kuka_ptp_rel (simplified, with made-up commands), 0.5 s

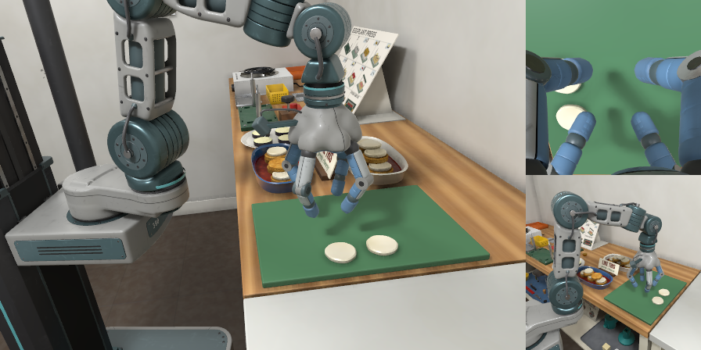R joints 19 -2 4 109 -1 67 -72, 535 -146 83, 0 1 -100, 56 83 0, 60, tips 0 -39 158, 40 0 157, 0 40 157, -39 0 157. Torso joints 504. Base. Camera 497 -712 390, -10 90 -42, 99 7 -8

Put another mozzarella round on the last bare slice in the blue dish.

PTP_REL {A1 4.26, A2 1.20, A3 8.77, A4 -5.56, A5 0.02, A6 -3.20, A7 -5.49}
GRIP(59.6)
